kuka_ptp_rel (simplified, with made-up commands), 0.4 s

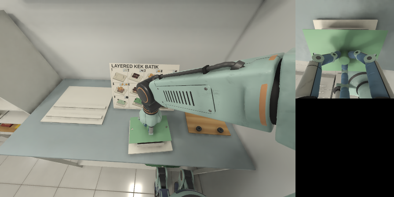R joints -39 -2 121 -7 53 155, 269 223 938, -1 1 -100, -36 -93 -1, 22, tips 0 -19 146, 16 9 146, -17 10 146. Torso joints 154. Base. Camera 59 216 1400, 64 5 -76, 8 -100 0

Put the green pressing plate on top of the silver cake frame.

PTP_REL {A1 0.36, A2 0.89, A3 0.68, A4 0.32, A5 -1.51, A6 -0.67}
GRIP(7.4)
